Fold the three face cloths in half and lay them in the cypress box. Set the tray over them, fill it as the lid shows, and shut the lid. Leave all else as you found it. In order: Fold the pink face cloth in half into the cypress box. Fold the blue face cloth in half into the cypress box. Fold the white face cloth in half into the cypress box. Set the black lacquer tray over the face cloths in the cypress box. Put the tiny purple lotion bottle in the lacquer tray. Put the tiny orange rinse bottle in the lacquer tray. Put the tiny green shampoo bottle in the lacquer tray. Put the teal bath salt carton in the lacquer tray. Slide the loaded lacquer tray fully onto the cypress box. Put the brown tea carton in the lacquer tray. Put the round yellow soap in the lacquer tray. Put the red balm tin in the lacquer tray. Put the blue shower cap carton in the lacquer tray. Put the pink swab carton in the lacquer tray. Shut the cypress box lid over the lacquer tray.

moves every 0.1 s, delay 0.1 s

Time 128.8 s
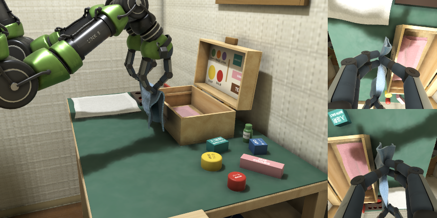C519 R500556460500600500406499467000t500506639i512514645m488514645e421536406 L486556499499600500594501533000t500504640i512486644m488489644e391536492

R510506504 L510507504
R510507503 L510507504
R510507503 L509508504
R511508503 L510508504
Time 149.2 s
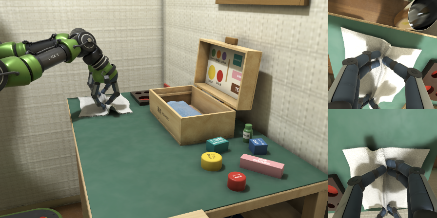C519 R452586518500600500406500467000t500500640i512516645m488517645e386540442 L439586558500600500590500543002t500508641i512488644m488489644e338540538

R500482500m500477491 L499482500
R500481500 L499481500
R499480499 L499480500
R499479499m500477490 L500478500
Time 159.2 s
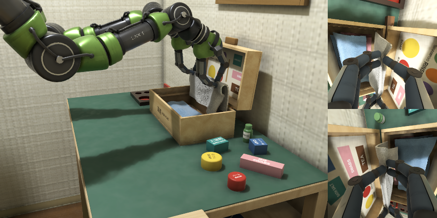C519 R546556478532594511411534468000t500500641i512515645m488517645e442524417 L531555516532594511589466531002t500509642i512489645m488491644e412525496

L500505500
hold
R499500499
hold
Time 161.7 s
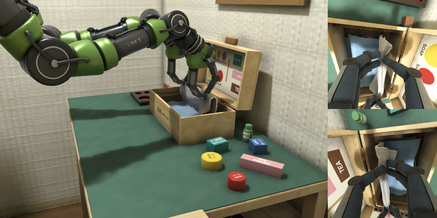C519 R537564475520598507408521467000t500500641i512516645m488517645e439526416 L522564513520598507592479533002t500509642i512489645m488490644e410527496

R491507497498500506500 L491507497498500506500
R491507497498500506500 L491507497498500506500
R491507497498500506500 L491507497498500506500i500521490
R491507497498500506500 L491507497498500506500
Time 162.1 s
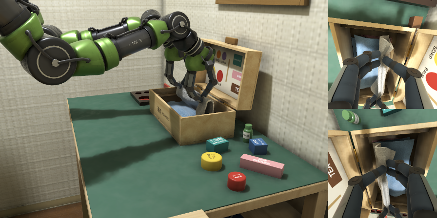C519 R535566474513599505407514467000t500500640i512516645m488517645e440526416 L520566512514599505593486533002t500508642i512489645m488490644e410527496

R492508496498500506500 L492507497498500506500
R492507497498500506500 L492507498498500506500
R493507497497500506500 L493507498498500506500
R493507497497500506500 L493507498498500506500m500520490
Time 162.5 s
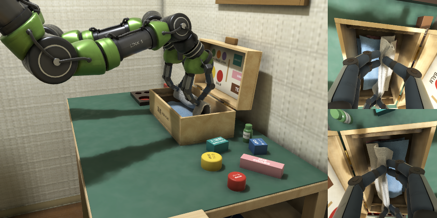C519 R532569473507600503406508466000t500500640i512516645m488517646e441525417 L517569512507600503594492533002t500508641i512488645m488490644e411526496

R494507497497500506500 L494507498497500507500
R494506497498500506500 L494506498497500506500
R495506498498500506500 L495506498498500506500
R495505498498500506500 L494506498498500506500
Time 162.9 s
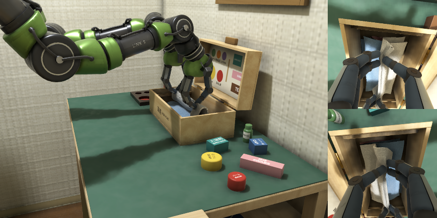C519 R530571472501600500406500466000t500501640i512516645m488517646e442524417 L515571511501600500594500533002t500508641i512488645m488490644e413525497

R495505498498500506500 L495505498498500506500
R495506498498500506500 L495505499498500506500
R496505498498500505500 L496505499498500506500
R496505498498500505500 L495506499498500506500
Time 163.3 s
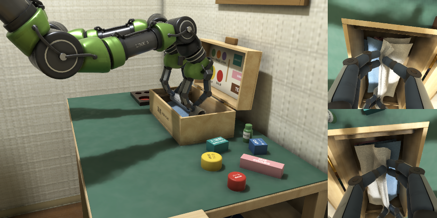C519 R529573472494600498406494466000t500501640i512516645m488517646e444523418 L514573510494600498594506533002t500508641i512488645m488490645e415524497

R496505498498500505500 L495506499498500505500
R496506498498500505500i500480491 L495505499498500505500
R496506498498500505500 L496505499499500505500
R496505498498500505500 L496505499499500504500
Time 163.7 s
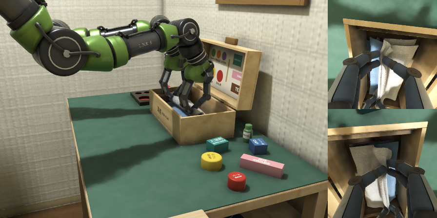C519 R528575471489599496407488467000t500501640i512516645m488517646e445521419 L513575510488599495593513533002t500508641i512488645m488490645e416523497

R496505498499500505500 L496505499499500504500
R496505498499500504500 L496505498498500504500
R496505499499500504500 L496505499498500504500
R496505499499500503500 L496505499498500504500t500478487
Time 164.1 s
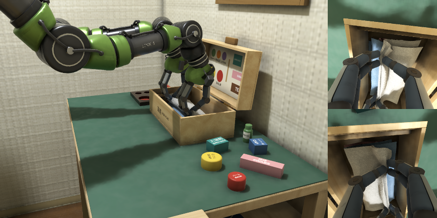C519 R527577471483598494407482467000t500501640i512516645m488517646e447520420 L512577510484598494593517533002t500508641i512488645m488490645e418521498

R497504499499500503500 L497504499499500503500
R497504499499500503500 L497504499499500503500
R498502499
hold
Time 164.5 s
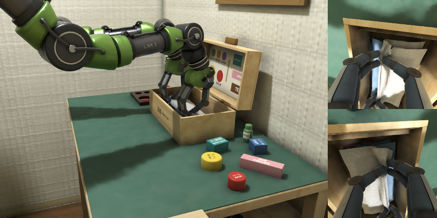C519 R526579471480598493408479467000t500501640i512516645m488517646e448519421 L511579509480598493592521533002t500508641i512488646m488490645e419520498

hold
hold
R498498499t500519487i500480491 L498498500m500520490
R498497499t500510493i500487494m500483493 L498497500t500487493i500514493m500513494
R498496499t500490502i500499499m500497498 L497496499t500504501i500500499m500498500
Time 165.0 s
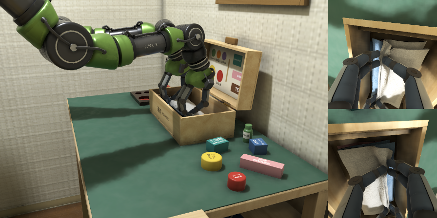C519 R525579471479597493408478467000t500501640i512516645m488517646e449519421 L511579509479597492592522533002t500508641i512488646m488489645e420520498

R498495499t500475505i500507501m500506500 L497495499t500516504i500489501m500487502
R497494499t500473506i500510502m500508501 L497495499t500519504i500487501m500486501
R497494499500500499500t500479504m500509502 L498494499t500517503i500488501m500488501
R497494499t500492501i500504501m500504501 L498493499500500499500t500507501i500495500m500495500
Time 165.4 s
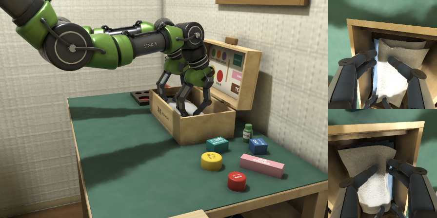C519 R525578470479597493408478467027t500478645i512522646m488522646e448519421 L510578509479597492592522533028t500523645i512478646m488478646e419520498

R498493499t500499500 L498493499t500501500i500499500
R498493499 L498494499501500499500
R498494500500500499500 L498494499t500499500
R498494500 L499494500
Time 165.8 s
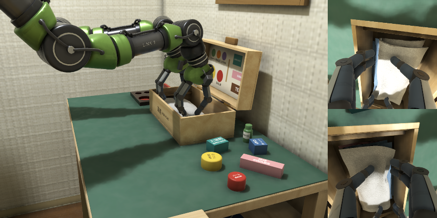C519 R525576470480598493408478467033t500474646i512524647m488524647e447520420 L510576509480598493592522533034t500526645i512475646m488475646e418521498

R498495500 L499494500500500499500
R499496499
hold
hold
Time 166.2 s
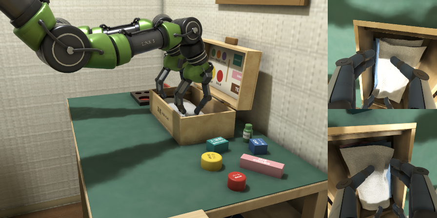C519 R524575470480598493408479467033t500474646i512524647m488524647e447520420 L510575509481598493592521533034t500526645i512475646m488475646e418521498

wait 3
L499499499
hold
hold
R498496500501500499500t500494500i500506500m500506500 L499496499t500506500i500494500m500494500
R498493499501500498500 L498493499501500498500
R497489499501500497500 L498489499501500497500
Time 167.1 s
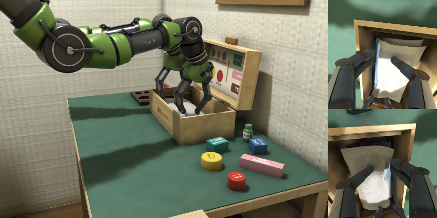C519 R525574470481598493408479467038t500471646i512527647m488527647e447520420 L510574509481598493592521533039t500529645i512473647m488473646e418521498

R496487499501500496500 L497486499502500496500
R496484499502500496500 L497484499502500496500
R495482498502500495500 L497482499502500495500
R495481498502500495500 L497481498502500495500
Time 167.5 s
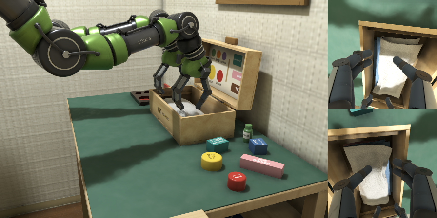C519 R524570470485599495407484467045t500468646i512530647m488530647e444522419 L509570509485599495593516533045t500532645i512470646m488469646e415523497

R494480497502500495500 L496480498502500495500
R494480498502500494500 L495480498502500495500
R493480497502500494500 L494480498502500494500
R492481497502500494500 L493480498502500494500
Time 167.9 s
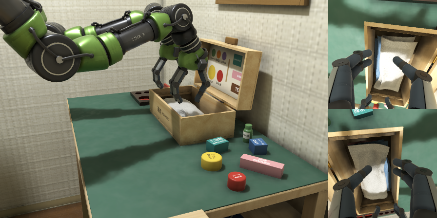C519 R522565469490599497406490467045t500468646i512530647m488530647e442524417 L509564508490599497594510533045t500532645i512469646m488469646e413525496

R492481497502500495500 L492481497502500494500
R492483497502500495500 L492483497502500495500
R492484497501500495500 L492485497502500495500
R493487497501500496500 L493487498501500496500
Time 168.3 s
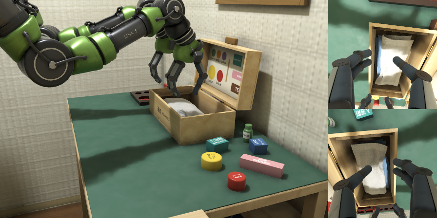C519 R520559469497600499406497467045t500468646i512530647m488530647e438527415 L506559508497600499594503534045t500532645i512469646m488469646e409528495

R493489498501500497500 L494489498501500497500
R495492499501500498500 L495492499
hold
L498498499500500499500
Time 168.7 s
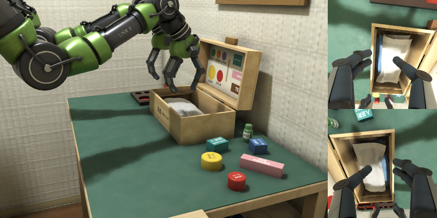C519 R519556468500600500406500467045t500468646i512530647m488530647e436528415 L505556507500600500594501534045t500532645i512469646m488469646e407528495

L499499499
hold
hold
hold
B501507500
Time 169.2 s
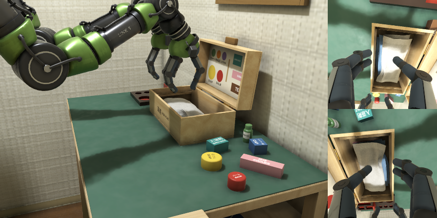C519 R519556468500600500406500467045t500468646i512530647m488530647e436528414 L505556507500600500594500534045t500532645i512469646m488469646e407529495

B503520500
B505536500
B507549500
B508558500
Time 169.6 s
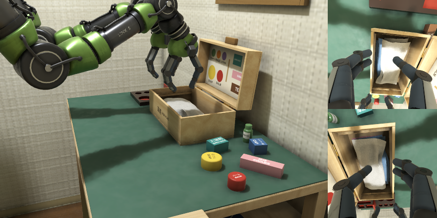C519 R518556474500600501406500467045t500468646i512530647m488530647e434528422 L504555512500600500594500533045t500532645i512469646m488469646e405529502

B509562501
B509562501
B509558500
B507550500
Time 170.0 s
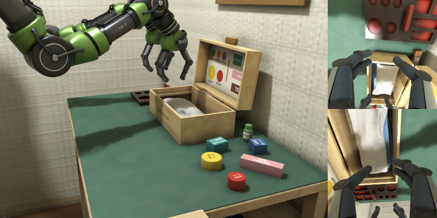C519 R512556501500600500406500466045t500468646i512530647m488530647e429528446 L498556540500600499594500534045t500532645i512469646m488469646e400529527

B505538500
B503525500
B502511500
hold
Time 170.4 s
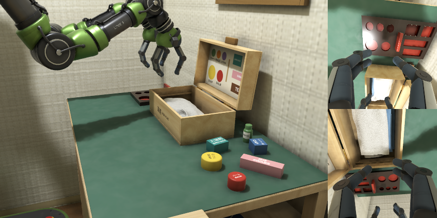C519 R509556518500600500406500466045t500468646i512530647m488530647e426528463 L495556557500600499594500534045t500532645i512469646m488469646e397529544

hold
hold
hold
hold
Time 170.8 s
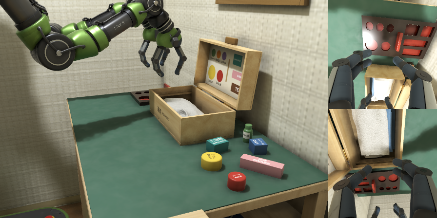C519 R509556517500600500406500467045t500468646i512530647m488530647e426528464 L495556556500600500594500534045t500532645i512469646m488469646e397529544

hold
hold
hold
hold
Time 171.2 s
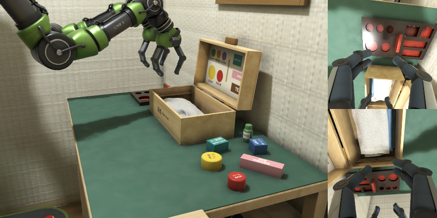C519 R509556518500600500406500466045t500468646i512530647m488530647e426528464 L495556557500600499594500534045t500532645i512469646m488469646e397529544

R498499501t500503500i500498500m500498500 L497498503500499500500
R497499504t500509498i500493499m500493499 L495497507
R496499508501500500500t500504499i500497499m500497499 L491496512500497500500
R496499510t500510497i500492498m500492498 L489495515500496500500
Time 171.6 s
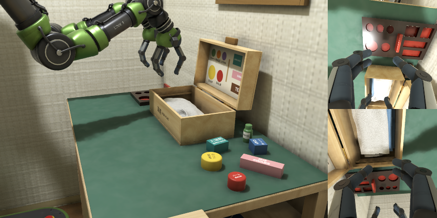C519 R509556518500600500406500466040t500471645i512528647m488528647e426528464 L495556557500600500594500534045t500532645i512469646m488469646e397529545

R495499513t500497501i500502501m500502501 L485494519500495500500
R494500516501500500500 L482493521500494500500
R493500519502500501500i500504501m500504501 L479493524500494500500
R493500521 L477492526500493500500
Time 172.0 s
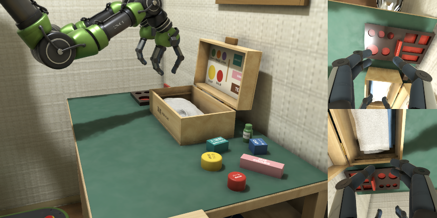C519 R508556522500600501406500466035t500473645i512526647m488526646e426528465 L491554562500600499592500539045t500532645i512469646m488469646e394530546

R493500523502500501500 L474491527501492500500
R494500524502500500500 L472491527501492500500
R493501526503500501500 L469492526501491500500
R494501526503500501500 L468492525500491500500
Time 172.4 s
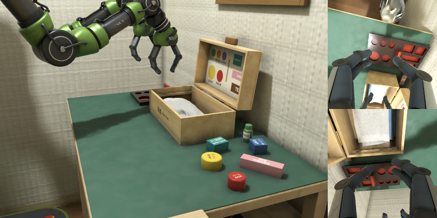C519 R506556529499600503406500466039t500471645i512528647m488528647e426527468 L484552571501600500589500546045t500532645i512469646m488469646e390532548

R494502527503500501500 L466493523500492501500
R495503528503500501500 L466494522500493501500
R497504528504500501500 L464495520500495501500
R500505530504500501500 L463495518500496500500
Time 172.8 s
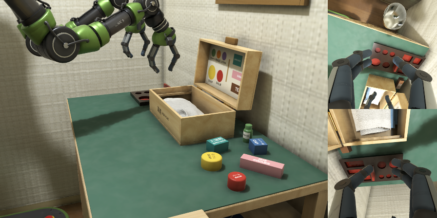C519 R504557538497600506406499467039t500471645i512528647m488528647e428524473 L473550579500600500584500554045t500532645i512469646m488469646e383535550

R503508531504500501500 L460495515500497500500
R505511532504500501500 L459495513
R507513531504500501500 L458495511501498501500
R508515530504500501500 L459496509
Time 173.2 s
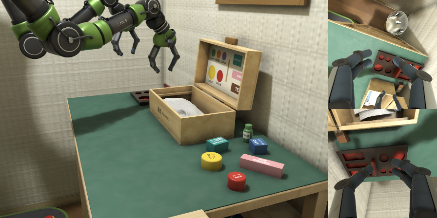C519 R505559547496599509406500466039t500471645i512528647m488528647e429521476 L462548584501600500583500556045t500532645i512469646m488469646e377536550

R508516528504500501500 L460496507500498500500
R508517525504500500500 L460497505
R506517520504500500500 L462498503
R505517516 L465498502500499501500
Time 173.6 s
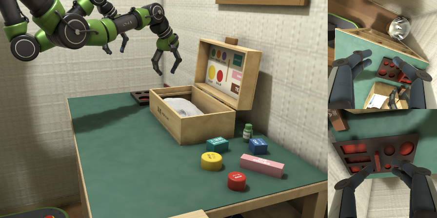C519 R507565556495599513406499466039t500471645i512528647m488528647e433516482 L450547587501600500581500558045t500532645i512469646m488469646e369539548

R503517512503500501500 L469498500
R501517509 L473499499500498500500
R500518507 L477499498
R500517505 L482499497
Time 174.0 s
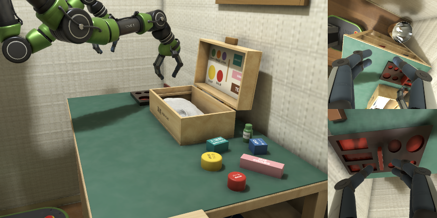C519 R509570561494599516406500466039t500471645i512528647m488528647e435513484 L440547587500600500581500559045t500532645i512469646m488469646e361540546

R499516504
R499515502 L494499498
R499512501
R499509500
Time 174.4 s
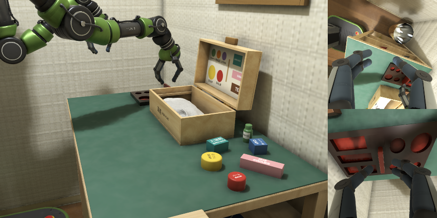C519 R509576563494598516406500466039t500471645i512528647m488528647e436511486 L436547587501600500580500560045t500532645i512469646m488469646e358540544

hold
hold
hold
hold
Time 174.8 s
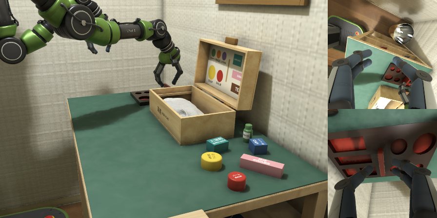C519 R509578563494598517406500466039t500471645i512528647m488528647e436511486 L436547587501600500580500560045t500532645i512469646m488469646e358540544

hold
R500500499
R500502499
R500504500
R499507499
R499509500
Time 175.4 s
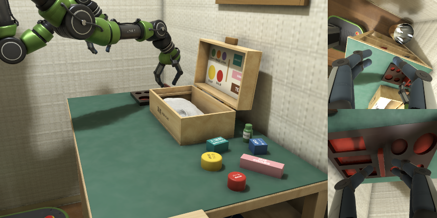C519 R509579563494598517406500466039t500471645i512528647m488528647e436511486 L436547587501600500580500560045t500532645i512469646m488469646e358540544

R499511499
R499511500
R499510499
R499508499
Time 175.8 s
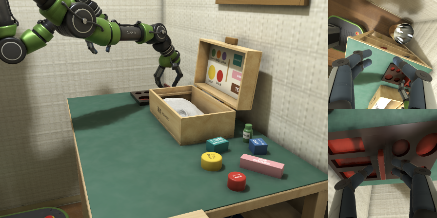C519 R509582564494598517406500466039t500471645i512528647m488528647e437510487 L436547587501600500580500560045t500532645i512469646m488469646e358540544

R499505499
hold
hold
hold
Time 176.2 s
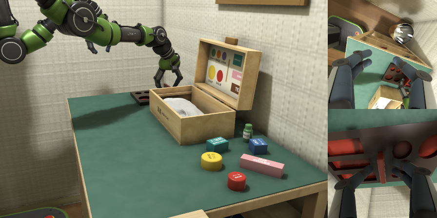C519 R509584564494598517406500466039t500471645i512528647m488528647e437509488 L436547587501600500580500560045t500532645i512469646m488469646e358540544

hold
Rt500505500i500495500m500495500
hold
Rt500505500i500495500m500495500
Rt500505500i500495500m500495500
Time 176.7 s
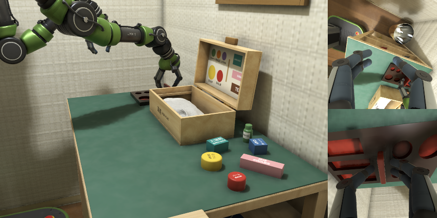C519 R509584564494598517406500466032t500475645i512524647m488524647e437509488 L436547587501600500580500560045t500532645i512469646m488469646e358540544

Rt500505500i500495500m500495500
Rt500505500i500495500m500495500
Rt500505500i500495500m500495500
Rt500505500i500495500m500495500
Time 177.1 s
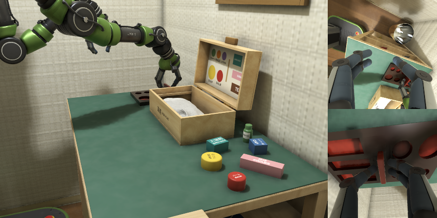C519 R509584564494598517406500466021t500481645i512519647m488519647e437509488 L436547587501600500580500560045t500532645i512469646m488469646e358540544

Rt500505500i500495500m500495500
Rt500505500i500495500m500495500
Rt500505500i500495500m500495500
Rt500499500i500495500m500495500
